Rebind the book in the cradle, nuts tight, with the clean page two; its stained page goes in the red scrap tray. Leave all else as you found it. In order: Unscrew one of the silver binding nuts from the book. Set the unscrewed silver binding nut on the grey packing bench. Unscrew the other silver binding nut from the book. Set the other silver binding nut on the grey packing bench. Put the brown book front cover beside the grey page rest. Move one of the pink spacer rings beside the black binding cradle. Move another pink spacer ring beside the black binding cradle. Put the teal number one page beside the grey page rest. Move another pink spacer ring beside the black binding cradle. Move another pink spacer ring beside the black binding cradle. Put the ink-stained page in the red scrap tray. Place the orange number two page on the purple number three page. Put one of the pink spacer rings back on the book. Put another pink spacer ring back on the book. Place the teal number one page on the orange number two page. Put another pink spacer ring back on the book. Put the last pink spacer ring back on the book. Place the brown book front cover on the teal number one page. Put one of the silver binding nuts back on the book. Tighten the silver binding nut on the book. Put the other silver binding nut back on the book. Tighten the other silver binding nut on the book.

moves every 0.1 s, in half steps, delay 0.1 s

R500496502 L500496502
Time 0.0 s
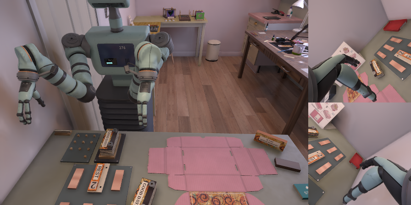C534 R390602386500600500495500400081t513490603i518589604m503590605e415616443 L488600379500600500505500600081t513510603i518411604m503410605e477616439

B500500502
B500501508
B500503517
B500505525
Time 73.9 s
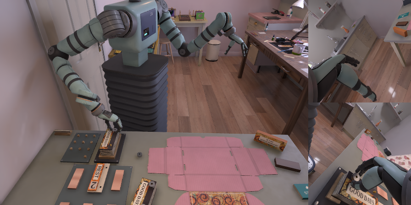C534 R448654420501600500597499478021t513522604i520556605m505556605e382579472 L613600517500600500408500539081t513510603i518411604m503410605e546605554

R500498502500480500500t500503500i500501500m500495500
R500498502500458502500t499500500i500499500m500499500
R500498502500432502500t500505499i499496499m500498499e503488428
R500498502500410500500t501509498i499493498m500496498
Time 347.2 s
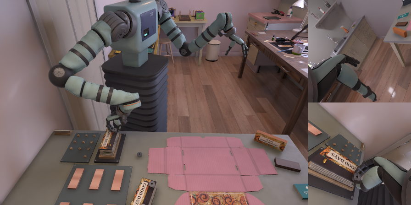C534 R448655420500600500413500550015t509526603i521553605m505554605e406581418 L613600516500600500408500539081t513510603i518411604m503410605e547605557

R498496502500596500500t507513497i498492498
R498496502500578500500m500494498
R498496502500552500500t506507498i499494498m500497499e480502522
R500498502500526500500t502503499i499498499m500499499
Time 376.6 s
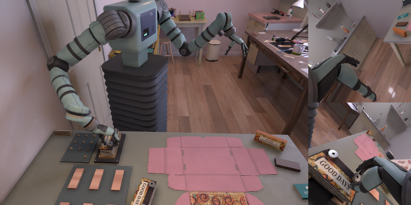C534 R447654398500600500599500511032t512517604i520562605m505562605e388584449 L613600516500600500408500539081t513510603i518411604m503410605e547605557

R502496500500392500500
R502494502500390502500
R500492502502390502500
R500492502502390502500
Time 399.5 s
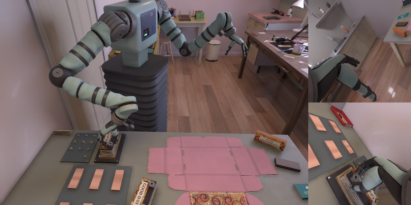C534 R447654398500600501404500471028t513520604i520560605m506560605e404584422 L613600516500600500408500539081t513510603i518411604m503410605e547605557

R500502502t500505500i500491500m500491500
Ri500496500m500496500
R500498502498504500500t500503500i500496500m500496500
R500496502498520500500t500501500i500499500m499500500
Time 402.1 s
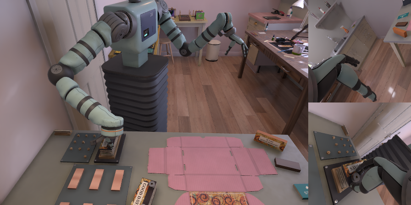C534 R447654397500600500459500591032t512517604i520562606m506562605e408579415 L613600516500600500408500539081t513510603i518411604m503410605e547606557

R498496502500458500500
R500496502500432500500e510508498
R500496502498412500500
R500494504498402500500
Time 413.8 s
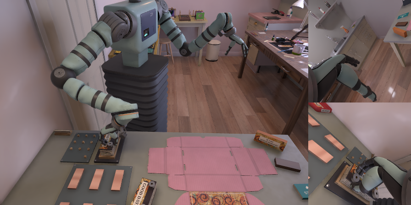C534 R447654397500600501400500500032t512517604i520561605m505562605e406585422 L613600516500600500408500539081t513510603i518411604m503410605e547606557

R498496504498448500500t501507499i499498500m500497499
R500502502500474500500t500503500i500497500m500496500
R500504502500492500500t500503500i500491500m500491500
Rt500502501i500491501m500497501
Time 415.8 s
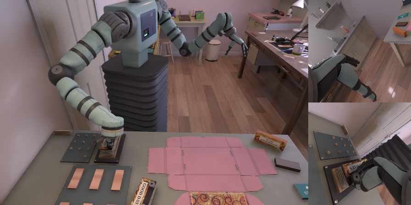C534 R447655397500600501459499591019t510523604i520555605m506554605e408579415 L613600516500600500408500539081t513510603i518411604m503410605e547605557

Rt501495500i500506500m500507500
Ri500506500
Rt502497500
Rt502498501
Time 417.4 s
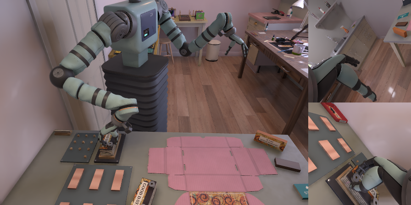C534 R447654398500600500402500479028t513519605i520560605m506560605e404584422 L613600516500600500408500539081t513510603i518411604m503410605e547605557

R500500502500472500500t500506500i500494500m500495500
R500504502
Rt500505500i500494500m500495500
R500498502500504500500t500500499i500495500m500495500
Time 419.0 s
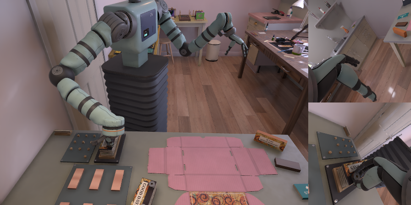C534 R447655397500600500458500591014t507527603i521554606m505553604e408580416 L613600516500600500408500539081t513510603i518411604m503410605e547605557

Rt501498500i500501500m500502501
Rt501497500i500501499m500503500
Rt501497500i499502500m500503500
Rt502494500i499506500m500507500
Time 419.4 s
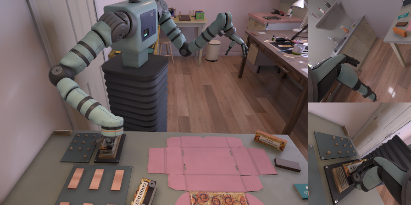C534 R447654397500600500459500591020t507524604i521556605m505556605e408580416 L613600516500600500408500539081t513510603i518411604m503410605e547605557

Rt503493500i499506500
Rt504494501
hold
R500498502
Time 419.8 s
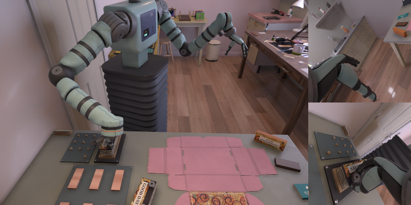C534 R447654397500600500459500591032t511517604i520562605m505562605e408580416 L613600516500600500408500539081t513510603i518411604m503410605e547605557

Rt501500500
Rt501500500
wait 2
R498480502
R498460504500502500500t500497500i500503500m500503500
R500436512500506498500t500492500i500508500m500509500
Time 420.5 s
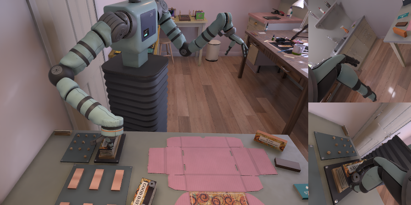C534 R447652397500600500459500591033t512517605i520562605m505562605e407577415 L613600516500600500408500539081t513510603i518411604m503410605e547605557

R502416522500510498500t500487500i500513500m500513500
R502406526500514500500e472428497
R500410526500514500500e474436504
R500430522502510500500
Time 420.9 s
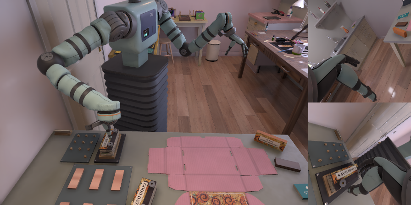C534 R447634401501600499467501594056t512505605i520574605m505574605e400562415 L613600516500600500408500539081t513510603i518411604m503410605e547605557

R500454516502506500500
R500474508
hold
hold
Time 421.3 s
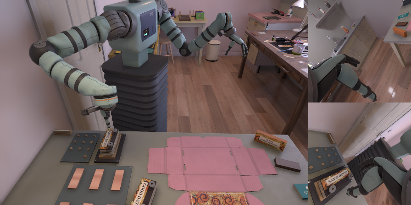C534 R448626404501600500470501595059t512503605i520575605m505575605e399557416 L613600516500600500408500539081t513510603i518411604m503410605e547605557

hold
hold
hold
hold
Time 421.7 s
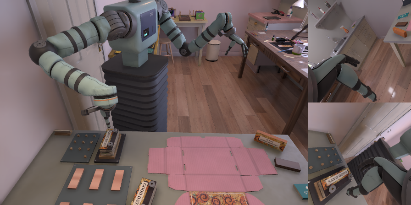C534 R448626404501600500470500595059t512503605i520575605m505575605e399557416 L613600516500600500408500539081t513510603i518411604m503410605e547605557

hold
hold
hold
hold
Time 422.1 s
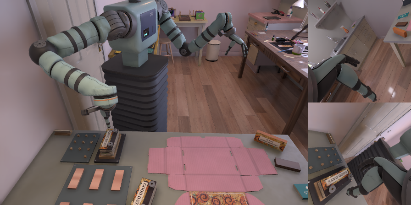C534 R448626404501600500470500595059t512503605i520575605m505575605e399557416 L613600516500600500408500539081t513510603i518411604m503410605e547605557

hold
hold
hold
hold
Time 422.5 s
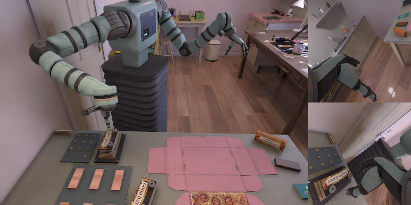C534 R448626404501600500470500595059t512503605i520575605m505575605e399557416 L613600516500600500408500539081t513510603i518411604m503410605e547605557

done
